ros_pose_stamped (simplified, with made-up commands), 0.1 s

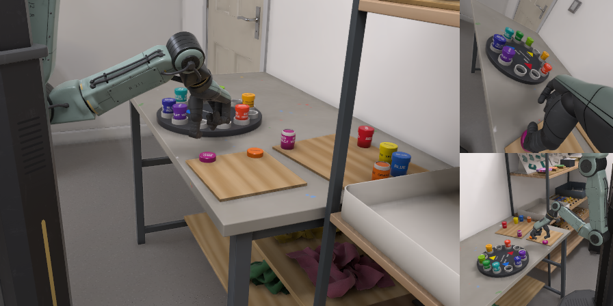R 365 -154 861, 1 0 -100, 100 4 1, 31, tips 21 21 131, 22 91 132, 8 53 89, -13 48 79. Base. Camera -564 -766 1273, 80 46 -39, 51 -86 3
pose: {position: {x: 0.3647, y: -0.1544, z: 0.8605}, orientation: {x: 0.692, y: 0.721, z: 0.005, w: 0.003}}
gripper: {position: 0.0311}
thumb: {thumb_x: 0.0215, thumb_y: 0.0215, thumb_z: 0.1311}
index: {index_x: 0.0216, index_y: 0.0907, index_z: 0.1320}
middle: {middle_x: 0.0079, middle_y: 0.0527, middle_z: 0.0893}
ring: {ring_x: -0.0134, ring_y: 0.0483, ring_z: 0.0793}
base: {forward: 0.0000, left: 0.0000, turn_left: 0.000}

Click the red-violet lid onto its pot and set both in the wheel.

pose: {position: {x: 0.3343, y: -0.1808, z: 0.8354}, orientation: {x: 0.680, y: 0.733, z: 0.001, w: -0.002}}
index: {index_x: 0.0216, index_y: 0.0906, index_z: 0.1319}
middle: {middle_x: 0.0079, middle_y: 0.0529, middle_z: 0.0890}
ring: {ring_x: -0.0134, ring_y: 0.0483, ring_z: 0.0794}
base: {forward: -0.0001, left: 0.0000, turn_left: 0.000}
